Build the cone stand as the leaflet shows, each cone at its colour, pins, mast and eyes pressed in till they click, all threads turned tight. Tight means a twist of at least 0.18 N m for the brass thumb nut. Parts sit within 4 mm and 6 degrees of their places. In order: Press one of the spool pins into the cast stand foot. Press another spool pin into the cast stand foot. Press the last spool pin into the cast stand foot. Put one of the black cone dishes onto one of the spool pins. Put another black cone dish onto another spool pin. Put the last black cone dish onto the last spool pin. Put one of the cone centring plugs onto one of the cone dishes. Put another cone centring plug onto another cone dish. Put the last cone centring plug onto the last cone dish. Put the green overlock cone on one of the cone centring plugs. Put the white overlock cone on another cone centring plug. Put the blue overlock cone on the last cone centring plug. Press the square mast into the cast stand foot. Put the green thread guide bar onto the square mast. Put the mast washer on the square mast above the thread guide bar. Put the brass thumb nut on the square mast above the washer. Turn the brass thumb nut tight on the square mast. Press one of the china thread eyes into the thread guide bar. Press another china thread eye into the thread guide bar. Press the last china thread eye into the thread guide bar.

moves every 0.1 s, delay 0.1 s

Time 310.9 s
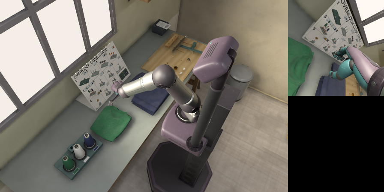C553 R464804485522594526434495574053t515513625i524580626m507580625r490540566l479539560e522690423

R515501523498510494500
R511501517499507497500
hold
hold
hold
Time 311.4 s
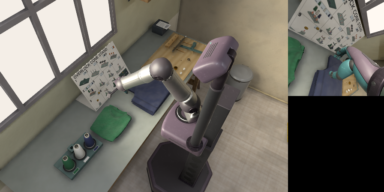C553 R469805493531593520443501582053t515513625i524580626m507580625r490540566l479539560e520690428

hold
Rt500499500i500502500m500499500
Rt500494501i498508501m499486493
Rt500485500i495517500m498473479
Rt500479499i494519499m499469462
Rt500482498i494516497m501478462
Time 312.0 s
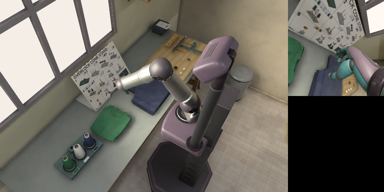C553 R469805493531593520443501582061t515498625i519597626m505552602r490540566l479539560e520690427

Rm501491473
Rt500496499
Rm500500495
hold
B500497500
B500490500
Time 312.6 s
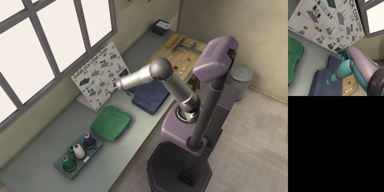C553 R469805493531593520443501582072t515488623i516605624m506544575r490540566l479539560e520690428

B500479500
B500468500
B499458500
B499450500
B499443500
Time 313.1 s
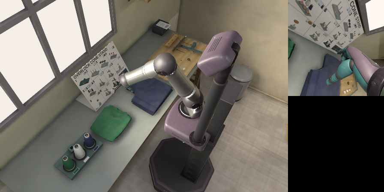C553 R477805505531593520443501582072t515488623i516605624m506544575r490540566l479539560e530690442

R501499500 B500437500
B500432500
B499429500
B499428500
B499429500
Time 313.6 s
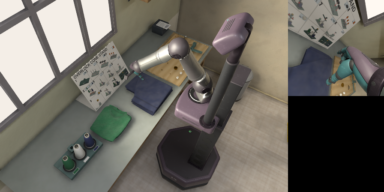C553 R498805537531593520443501582072t515488623i516605624m506544575r490540566l479539560e549690471

B499431500
B499435500
B499440500
B500446500
B500454500
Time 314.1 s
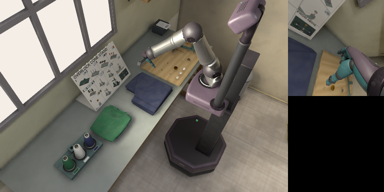C553 R515805562531593520443501582072t515488623i516605624m506544575r490540566l479539560e567690498

B500463500
B500474500
B500484500
hold
hold
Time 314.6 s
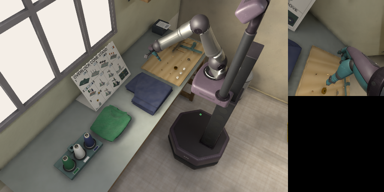C553 R523805575531593520443501582072t515488623i516605624m506544575r490540566l479539560e574690509

hold
hold
hold
R506499507499499501500t500502501i500498501
R511499513497499503500t500512501i499489501
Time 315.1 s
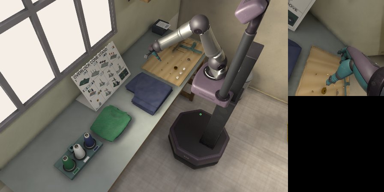C553 R523805574531593520443501582071t515488623i516605624m506544575r490540566l479539560e574690509

R519499523494499504500i499489501
R525499532491500505500t500513501i500487501
R530499540486501504500i500488500e519489543
R533499544482503503500t500506499i500488500e522491553
R533499546480504502500t500509500i500490500e524494558
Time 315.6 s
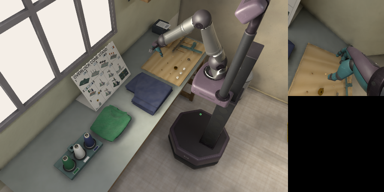C553 R533805587526596505443511582044t515504625i515584625m506544575r490540566l479539560e580686522

R532498545480504501500t500510500i500488500e523498557
R532499545479503501500t500509500i500489500e522502556
R534499547478502501500t500508500i500494500
R537500550479500503500t500509500i500497500
R540501553481498505500t500500499i500496499
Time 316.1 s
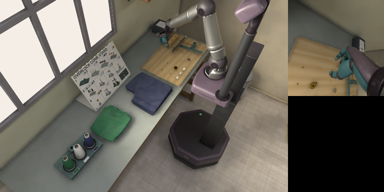C553 R546805606524593474446535577024t515518625i515572626m506543575r490540566l479539560e590687547

R542502554485496509500t501504499i501491499m500500498r500500499l500500499
R543503553489494513500t500501500i500499500m501500500r500500501l500500499
R543505551495492517500t500509499i500495499m500500499r500500499
R541506548499491519500t499503500i499504500m500500501r500500501l500500501
R539508545502492521500t500501500
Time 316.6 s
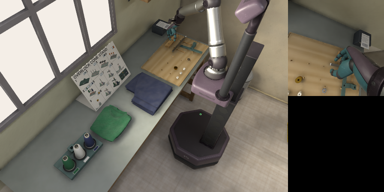C553 R561806626512591462435537566016t515524624i516566625m506543574r490540566l479539559e607695569

R536510542503493521500
R536515540503494522500
R535519539502494522500
R534526538500494522500
R531533536498495520500r500500499
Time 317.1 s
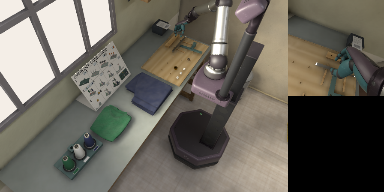C553 R576814646484592464419509559018t515523624i515570625m506543574r490540567l479539560e631710585

R525538529496496515500
R517538520495497510500
R509532510
R504524503
R501514500
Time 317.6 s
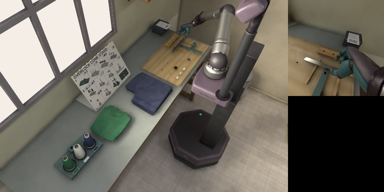C553 R583827654473587458416500555018t515523624i515570625m506543574r490540566l479539560e639731596

hold
hold
hold
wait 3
R499499497
hold
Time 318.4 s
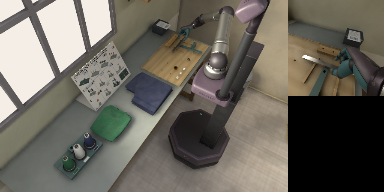C553 R583830654473587458416500555018t515523624i515570625m506543574r490540566l479539560e639732596

hold
hold
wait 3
R501504498500500501500
R501509498
R501515498
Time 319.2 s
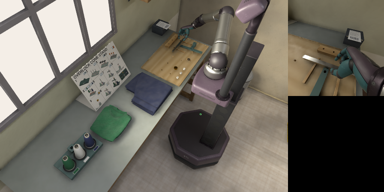C553 R583831654472586458416500555018t515523624i515570625m506543574r490540566l479539560e640733597

R501518498
R500517498
R500513499
R500507499
hold
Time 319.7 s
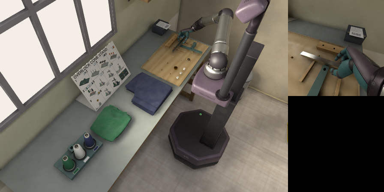C553 R583838654472586458416500555018t515523624i515570625m506543574r490540566l479539560e640738598

hold
hold
Rt500505500i500496500
hold
Ri500496500
Rt500504500i500496500
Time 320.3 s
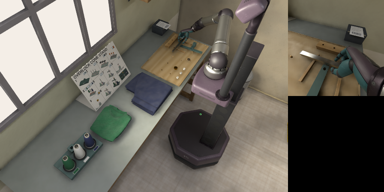C553 R583838654472586458416500555012t515528624i515566625m506543574r490540566l479539560e640738598

Rt500504500i500496500
Rt500504500i500496500
Rt499504500i500496500
Rt499504500i500496500
Rt500504500i501496500
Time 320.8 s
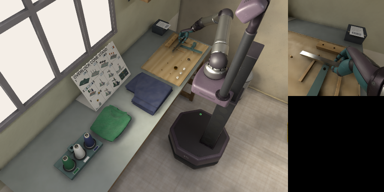C553 R583838654472586458416500555005t515533624i515562626m506543574r490540566l479539560e640738598

Rt500503499i500497499l500500499
Rt501509497i501491497m500500498r500500498l500500498
R500499499500499500500t502515494i503485494m500500497r500500497l501500497
R501498499t502516494i503484494m500500497r500500497
R501492499t502516494m500500497r500500497l501501497
R501484499t501516495m500500497r500500497
R500471498502500499500m500500497r500500497l500500498
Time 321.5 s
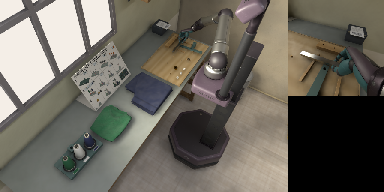C553 R583837654473586458416500554002t516534624i516560625m506544570r490540562l479540556e640737598

R498460496504500497500m500500497r500500497l500500498
R495449492509500494500
R493443488513500492500m500500497r500501497l500501498
R490442483517500490500
R488447478518500488500t502516494m500500497l500501498
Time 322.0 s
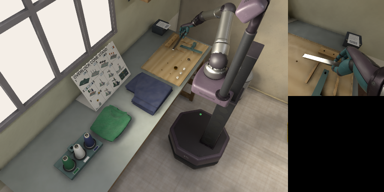C553 R581816651480594471416499554002t515534624i516560625m506544566r490541557l478541553e638715588

R485453475518500488500
R483459473518500488500m500501498r499501499l500501499
R483463472519500488500
R482466471519500488500
R481469470519500487500r500502499
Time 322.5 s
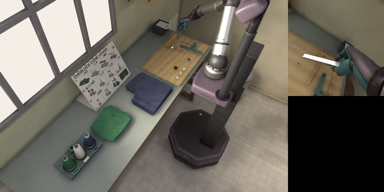C553 R576801643496600495416500555003t515534624i516560625m506545563r490542556l478542551e629693567

R481472469519500488500
R480475468519500487500
R481478469518500488500
R484482474515500490500
R488487480511500493500
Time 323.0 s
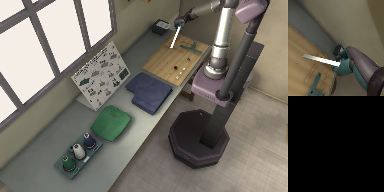C553 R568790631515596523416500554003t515534624i516560625m506545563r490543556l478542551e616682545

R491490484509500494500
R492492486508500495500
R492491486508500495500
R492492487507500495500
R493493487506500496500
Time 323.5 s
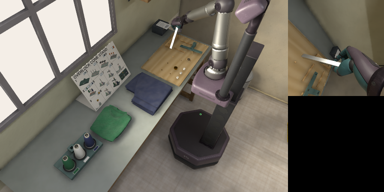C553 R564786625523590536416500555003t515534624i516560625m506545563r490543556l478542551e607679533

R493494488506500496500
R494494489506500496500
R493495489506499496500
R493494488506500496500
R492494486507500495500
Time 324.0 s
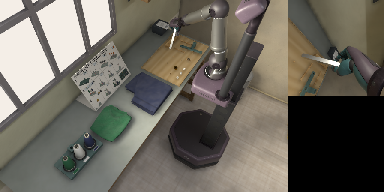C553 R561783620529585544416500554003t515534624i516560625m506545563r490543556l478542551e597680523

R491493484508500495500
R489492483509500494500
R489491482509500494500
R485490477512500492500
R480488468515500490500
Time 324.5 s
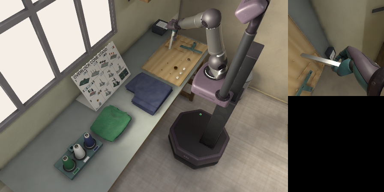C553 R556780613536576555416500554003t515534624i516560625m506545563r490543556l478542551e583686504

R475487460517500489500
R472485457518500489500
R475487460515500491500
R479490466512500493500
R485493475508500495500
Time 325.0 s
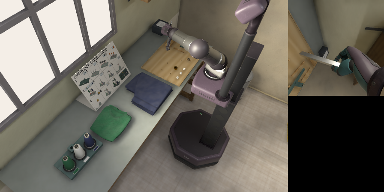C553 R546774598545556569416500554003t516535624i516560625m506545563r490543556l478542551e570711468

R490496483505500497500t503516495
R495497491503500498500
hold
hold
R501500500
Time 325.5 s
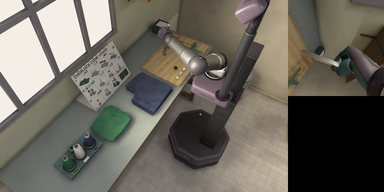C553 R543773592547550573416500554003t517534624i516560625m506545563r490543556l478542551e570718461

hold
hold
hold
hold
R503500502
Rt500516494
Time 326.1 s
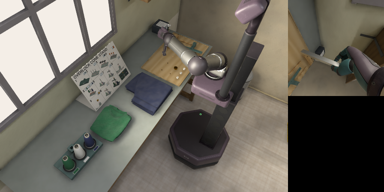C553 R542773592547550573416500554003t517534624i516560625m506545563r490543556l478542551e570719461

hold
hold
hold
B500502500
B500506500
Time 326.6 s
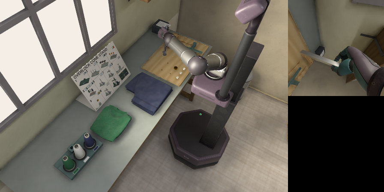C553 R543773592547550573416500554003t516535624i516560625m506545563r490543556l478542551e570718461

B500512500
B500519500
B500525500
B500532500
B500537500
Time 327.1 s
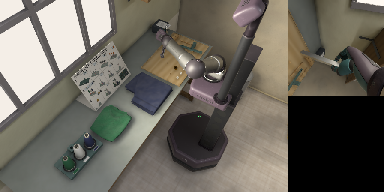C553 R537773584547550573416500554003t516535624i516560625m506545563r490543556l478542551e564718453

B500543501
B500548501
B500553500
B499558500
B499562500
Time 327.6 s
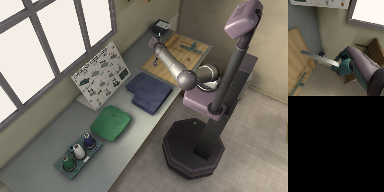C553 R523773562547550573416500554003t516535624i516560625m506545563r490543556l478542551e551718431

B500565501
B500568501
B500570501
B500572500
B500573500
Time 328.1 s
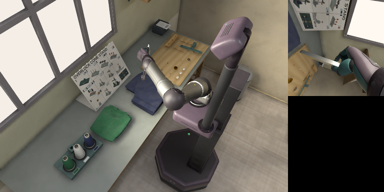C553 R504773532547550573416500554003t516535624i516560625m506545563r490543556l478542551e532719401

B500574500
B500574501
B500573501
B499572500
B499570500
